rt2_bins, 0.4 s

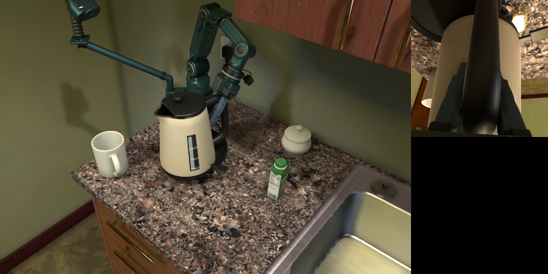R 289 22 1203, 23 -44 -87, 90 43 2, 27. Camera 1239 -52 1898, -78 5 -63, 7 100 0

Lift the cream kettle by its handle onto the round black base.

0 96 154 126 130 128 81 254
